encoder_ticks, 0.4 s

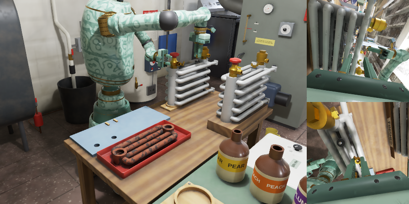R joints 108 24 -95 84 -117 110 -20, 539 -108 289, -1 -1 -100, 69 -72 0, 16. L joints 36 42 -80 130 -43 -49 12, 407 13 214, 76 -65 0, 1 1 100, 34. Torso joints 295. Base. Camera 414 -1513 631, -8 91 -42, 100 9 2
3275,2318,966,3003,717,3296,1825,16,2456,2532,1134,3523,1562,1493,2185,34,295,0,0,2048

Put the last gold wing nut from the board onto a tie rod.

3270,2178,972,2882,722,3293,1846,0,2457,2532,1134,3523,1562,1494,2185,34,295,0,0,2048
